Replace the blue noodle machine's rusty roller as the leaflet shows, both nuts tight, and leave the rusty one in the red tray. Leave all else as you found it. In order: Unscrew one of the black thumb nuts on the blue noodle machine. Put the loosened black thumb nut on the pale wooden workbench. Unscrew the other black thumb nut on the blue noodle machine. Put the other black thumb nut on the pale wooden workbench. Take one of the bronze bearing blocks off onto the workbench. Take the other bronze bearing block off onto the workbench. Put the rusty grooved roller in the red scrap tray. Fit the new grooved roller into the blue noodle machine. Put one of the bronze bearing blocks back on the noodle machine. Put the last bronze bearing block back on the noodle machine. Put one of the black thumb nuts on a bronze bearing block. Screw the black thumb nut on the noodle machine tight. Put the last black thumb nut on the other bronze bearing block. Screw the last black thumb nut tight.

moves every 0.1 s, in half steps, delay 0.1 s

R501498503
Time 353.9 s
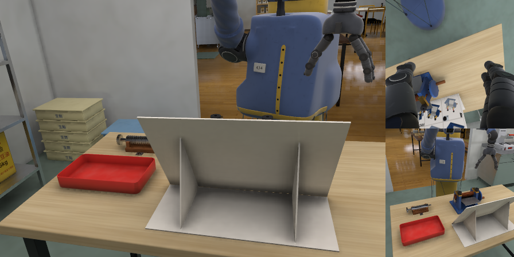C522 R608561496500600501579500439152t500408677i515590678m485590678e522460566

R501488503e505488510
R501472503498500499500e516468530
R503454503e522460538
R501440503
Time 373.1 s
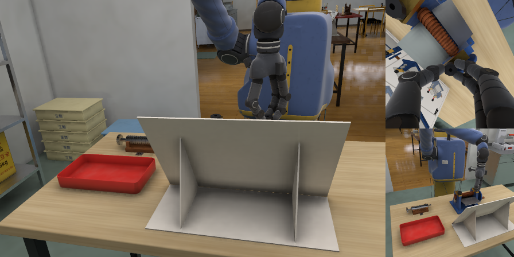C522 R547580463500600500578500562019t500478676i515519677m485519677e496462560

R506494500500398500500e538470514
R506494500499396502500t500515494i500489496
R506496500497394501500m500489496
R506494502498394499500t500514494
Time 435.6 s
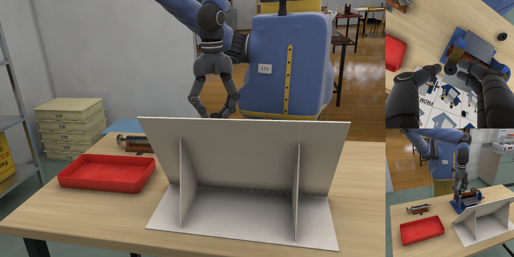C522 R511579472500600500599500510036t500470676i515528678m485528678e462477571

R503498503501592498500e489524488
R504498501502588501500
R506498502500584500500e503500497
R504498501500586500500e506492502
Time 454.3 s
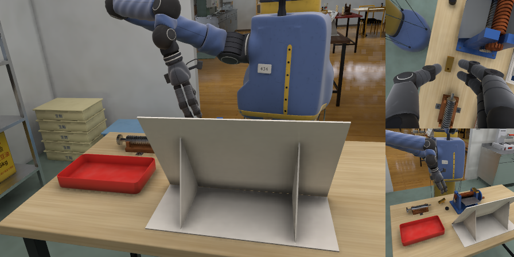C522 R496586508528596498496499400036t500470676i515529678m485529678e423499612

R567424458499442523500e605400411
R587454443498436518500e609420400
R596478433497434516500e608440395
R600492433495434511500e605456405
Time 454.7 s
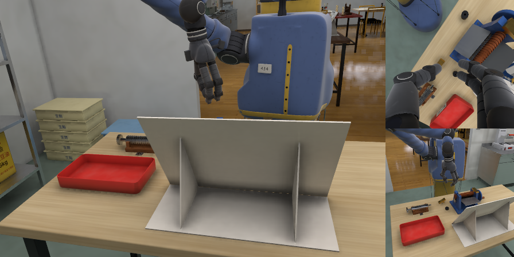C522 R511572498512599505540500409036t500470676i515529678m485529678e445477594

R602498433493434508500e603466412
R600496433494434506500e602472421
R600496435492436506500e597478430
R597500436490438505500e592484441
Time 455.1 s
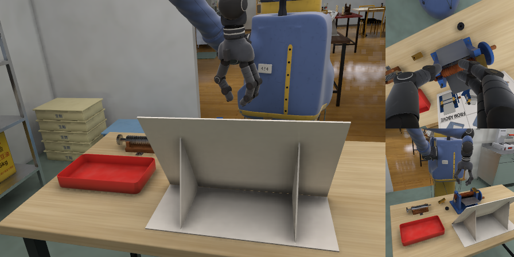C522 R532572483503600505580501440036t500470676i515529678m485529678e469467574

R584504444491446503500e574492452
R566510456493458502500e554500460
R541520475494474500500e525510472
R518526491496490499500e501516484
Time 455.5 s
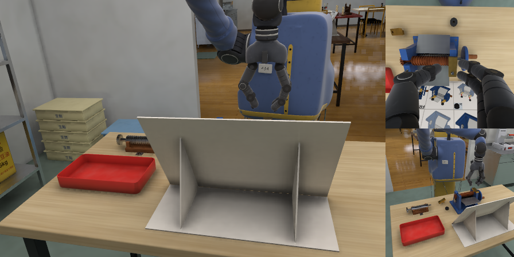C522 R548573472500600502596501472036t500470676i515529678m485529678e488464563

R504518499
R502504501498500499500
hold
hold
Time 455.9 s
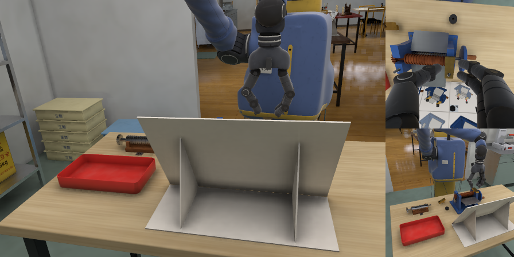C522 R550577471500600500597500476036t500470676i515529678m485529678e488466561

hold
hold
R502500501
R501500503
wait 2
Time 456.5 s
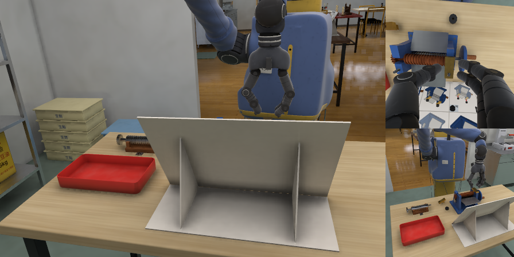C522 R550578471500600500597500476036t500470676i515529678m485529678e488466561

hold
R503514499
R503530499500498500500
R503534499
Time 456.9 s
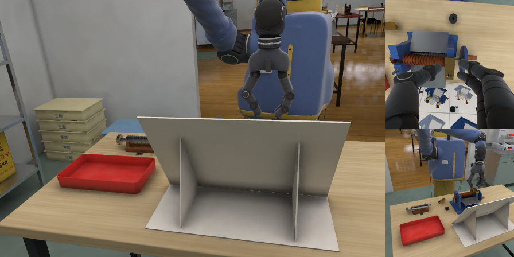C522 R550580471500600500597500477036t500470676i515529678m485529678e487467560

R502526501
R502514501
hold
hold
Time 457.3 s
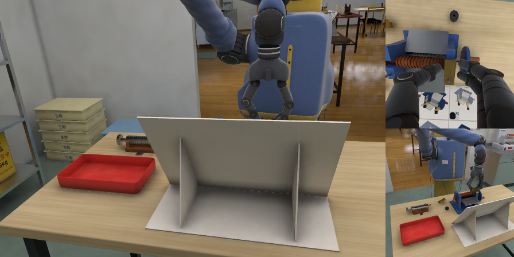C522 R549585470500600500597500477036t500470676i515529678m485529678e486470558

hold
Rt500503501i500496500m500496500
Rt500510501i500495500m500495500
Rt500506500i500495500m500495500
Rt500506500i500495500m500495500
Rt500501500i500495500m500495500
